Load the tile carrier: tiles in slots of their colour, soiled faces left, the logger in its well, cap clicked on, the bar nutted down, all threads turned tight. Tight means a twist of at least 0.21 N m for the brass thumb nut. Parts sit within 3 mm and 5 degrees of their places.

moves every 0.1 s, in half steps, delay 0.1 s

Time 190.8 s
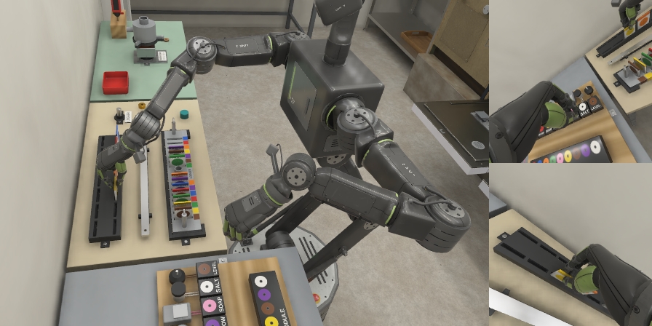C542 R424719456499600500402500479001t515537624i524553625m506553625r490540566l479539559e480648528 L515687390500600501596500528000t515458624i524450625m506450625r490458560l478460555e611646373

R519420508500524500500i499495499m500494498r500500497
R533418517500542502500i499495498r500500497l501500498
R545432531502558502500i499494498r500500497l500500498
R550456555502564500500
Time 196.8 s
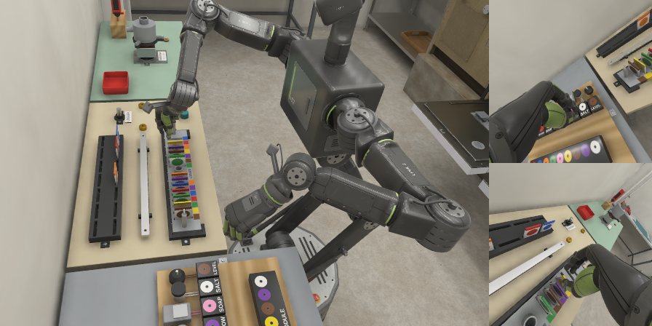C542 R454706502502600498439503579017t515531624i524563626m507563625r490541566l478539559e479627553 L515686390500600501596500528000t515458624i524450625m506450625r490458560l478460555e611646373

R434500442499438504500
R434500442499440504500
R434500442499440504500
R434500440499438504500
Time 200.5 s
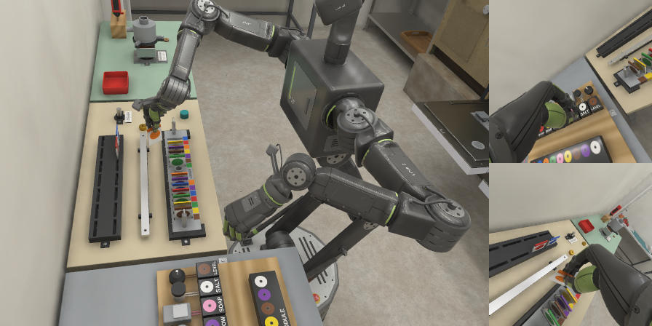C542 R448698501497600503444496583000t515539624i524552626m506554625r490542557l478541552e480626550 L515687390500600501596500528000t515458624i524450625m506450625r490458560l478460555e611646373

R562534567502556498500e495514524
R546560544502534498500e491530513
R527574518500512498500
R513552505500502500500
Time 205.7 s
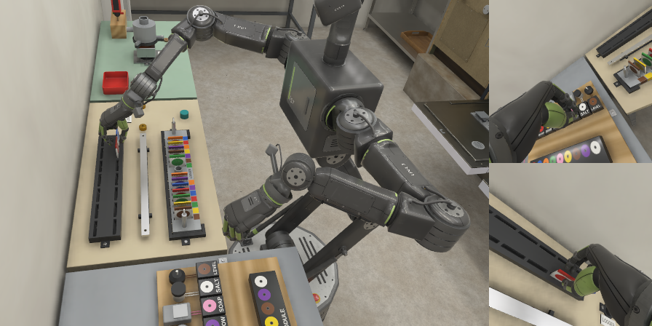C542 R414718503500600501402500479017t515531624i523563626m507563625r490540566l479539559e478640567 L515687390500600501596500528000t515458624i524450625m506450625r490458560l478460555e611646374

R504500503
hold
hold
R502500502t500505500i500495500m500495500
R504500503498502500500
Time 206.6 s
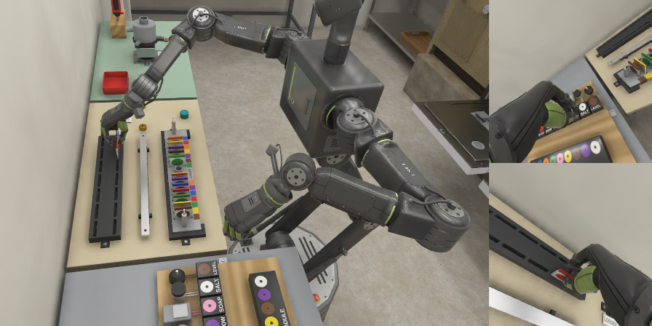C542 R414719503500600500402500480004t515537625i524556626m507556626r490540566l479539559e478641568 L515687390500600501596500528000t515458624i524450625m506450625r490458560l478460555e611646374

R502502502t500503499i500498499m500498499
Rt501508497i499497498m499498498r500500499l500500499
R502500502t501512495i498495497m499496497r500500497l500500497
R504488503500502500500t501513495i499497497l501500497
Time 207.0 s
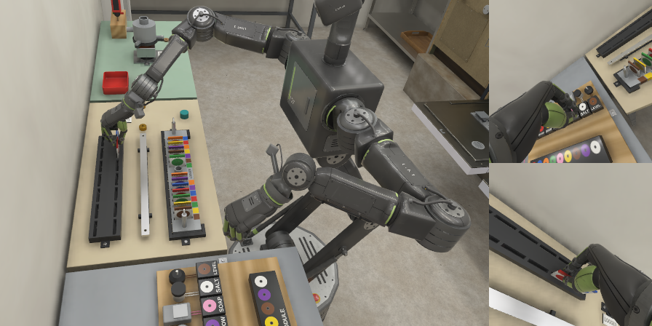C542 R414719503500600500402500480001t515537625i524552626m507553626r490540566l479539559e478641568 L515687390500600501596500528000t515458624i524450625m506450625r490458560l478460555e611646373

R509454504500512500500r500500497e504466499
R517422505500524500500i499496497r500500497l501501498
R535418511502542502500i499495498l500500498
R548436516502556502500t501510497i499494498m500495497r500500497l500500498
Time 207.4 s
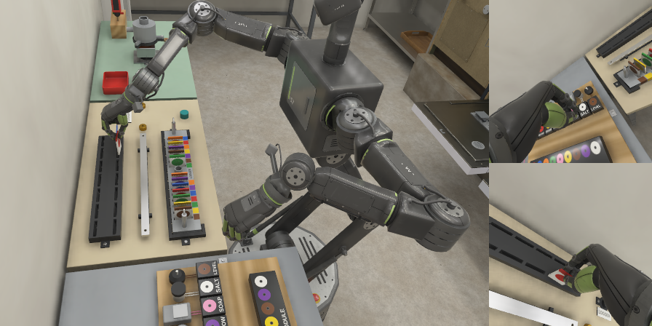C542 R416711503500600500401500489000t515539624i524554625m506554625r490540562l479540556e479635568 L514686390500600501596500528000t515458624i524450625m506450625r490458560l478460555e611646374

R555458519502562500500l500500498
R560474524502564500500r500501497l500501498
R564486529502566500500
R566492529500566500500
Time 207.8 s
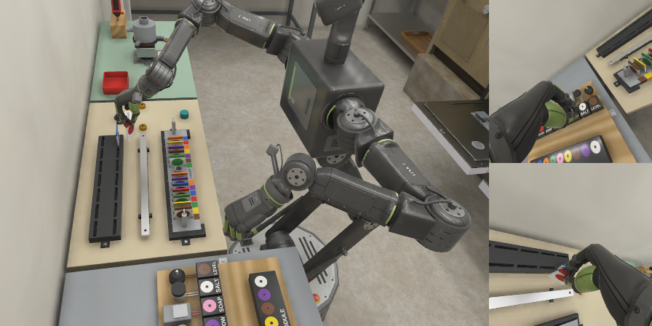C542 R427700507498600501406497534000t515539624i524554626m507554625r491540559l479540553e480627566 L515687390500600501596500528000t515458624i524450625m506450625r490458560l478460555e611646373

R566492529500566500500r499501499l500501498
R568492530502566500500e501490476
R568494530502566500500e500492478
R568498530502564498500t502510497r500501499
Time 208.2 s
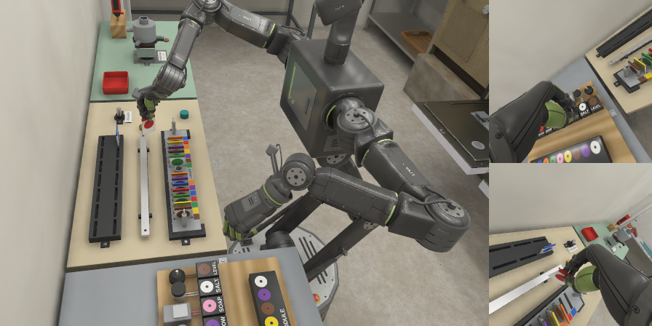C542 R442699514497600502434496575000t515539624i524554626m507554625r490541557l478541551e481624562 L515687390500600501596500528000t515458624i524450625m506450625r490458560l478460555e611646373

R570514530500562498500
R570534528500556500500
R551558520502534500500
R531572510500512498500
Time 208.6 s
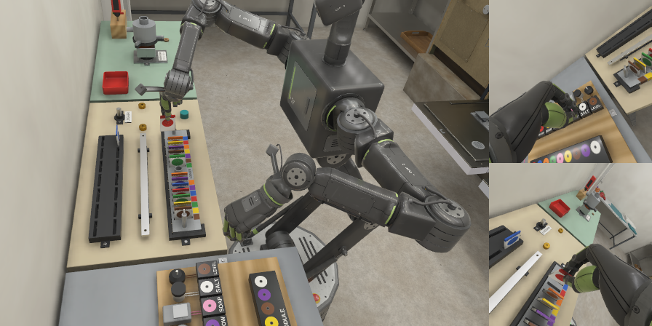C542 R456702520498600504474496596000t515540624i524554626m507554625r490542556l478542551e480626561 L515687390500600501596500528000t515458624i524450625m506450625r490458560l478460555e611646373

R513552505
R504520503
R502502502500500500500
hold
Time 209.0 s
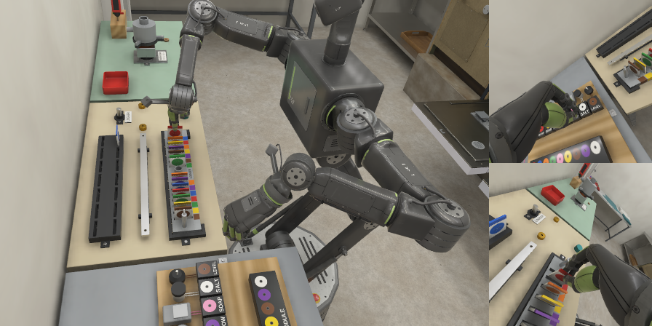C542 R460713521499600504479496598000t515540624i524554626m507554625r490542556l478542551e478632560 L515687390500600501596500528000t515458624i524450625m506450625r490458560l478460555e611646373

R502498502
hold
R500500502t501508497m499496498r500501500
R499504504499500496500t501506498i499495498m499497499
R497510504497502493500t501504498i499496498l500500501
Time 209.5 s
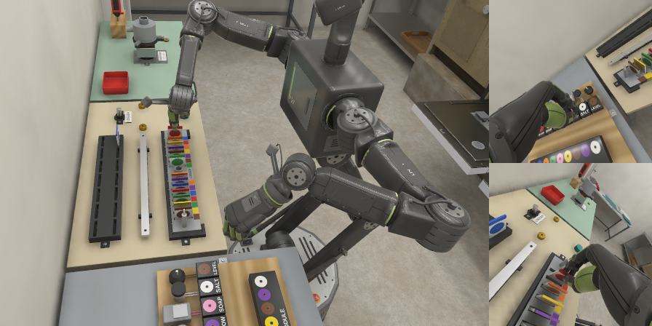C542 R460713521499600504479495598000t515539624i524554626m507554625r490542556l478542551e478632560 L515687390500600501596500528000t515458624i524450625m506450625r490458560l478460555e611646373

R497518504499502496500t501503499i499497499m500498499r500499502l500499502
R502524502500500498500t501503499m500498499r500499503l501499503
R502524502t501503500i499498500m500499500r500499503l501499503
R502520502496500499500t501502500r500499503l501499503
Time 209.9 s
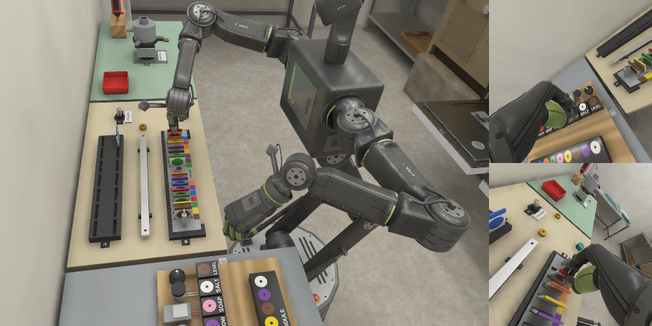C542 R459717521502600504480497598001t515538624i524554625m506554625r490542558l478541553e478635559 L515687390500600501596500528000t515458624i524450625m506450625r490458560l478460555e611646373

R501510504484500497500r500499503
R501500506473500495500t500502499i500498499l500500502
R500498508478500498500i500499499r500500502
Rt500502499l500500501
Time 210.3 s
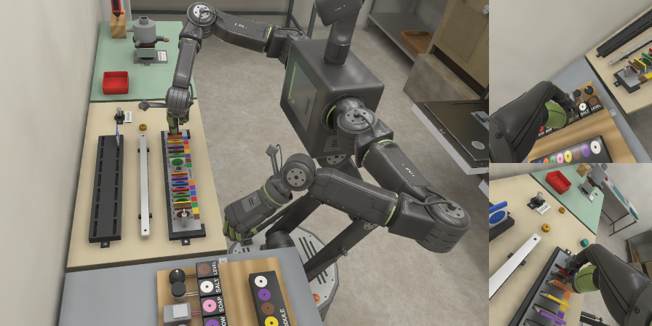C542 R459720521505600493480508598002t516537625i524554626m506554626r490541562l479540556e478637565 L515687390500600501596500528000t515458624i524450625m506450625r490458560l478460555e611646373

hold
Rl500500501
Rt500499500i500501500m500501500
hold
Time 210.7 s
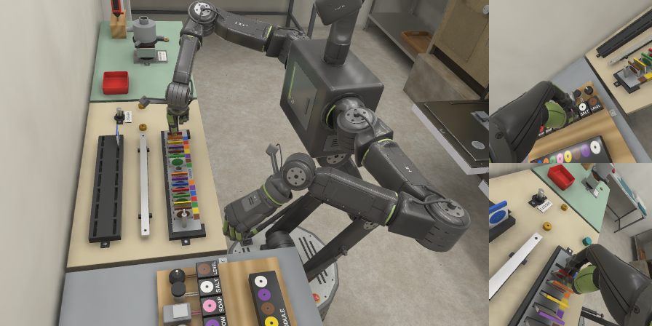C542 R459720521505599489480511597002t515537624i524554625m506554626r490541563l479540557e478637567 L515687390500600501596500528000t515458624i524450625m506450625r490458560l478460555e611646373

hold
Ri500501500m500501500
hold
hold
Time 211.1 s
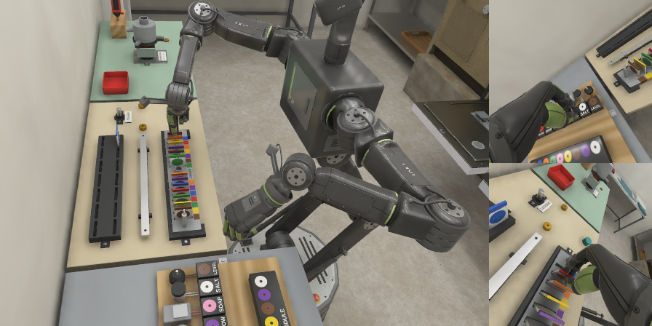C542 R459720521505599489480511597004t515536624i524555625m506555626r490541563l478540557e478637568 L515687390500600501596500528000t515458624i524450625m506450625r490458560l478460555e611646373

Ri500501500m500501500
Rt500499500
hold
Ri500501500m500501500
hold
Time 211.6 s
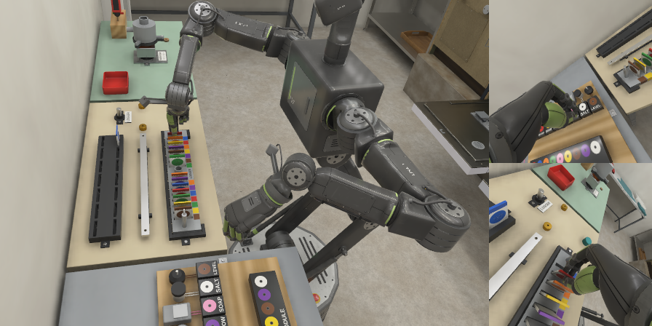C542 R459720521505599490480511597006t515536624i524556625m506557626r490541563l478540557e478637567 L515687390500600501596500528000t515458624i524450625m506450625r490458560l478460555e611646373

hold
R502456502500494500500t500495500i500506500m500506500r500500502l500500502e507470507
R500416502497486504500e515446517
R487416504492468509500
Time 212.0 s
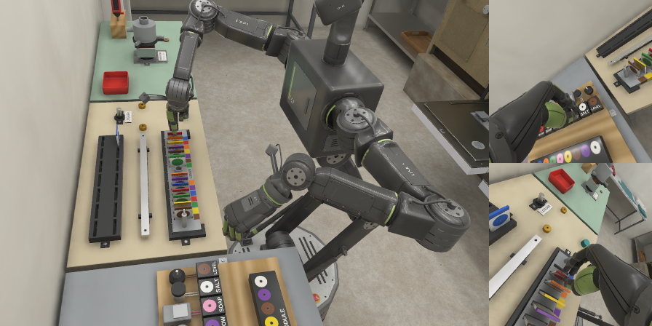C542 R459713521504599489476511597012t515533624i524560625m506560626r490541564l478540558e479634568 L514686390500600501596500528000t515458624i524450625m506450625r490458560l478460555e611646373

R469442504489448512500r500499501l501499501
R446470506487440514500
R430494504487440514500
R422504505487440514500
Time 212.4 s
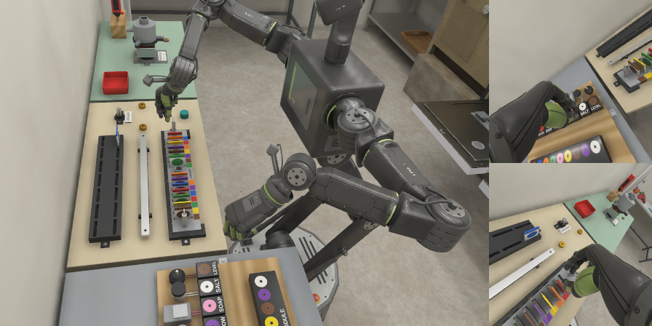C542 R450703521501598482441515579017t515531624i524563625m506563626r490540566l479539560e483627578 L515686390500600501596500528000t515458624i524450625m506450625r490458560l478460555e611646373

R420506505487440516500
R421508507487440516500
R421508507487440516500e513524537
R419508506487440516500
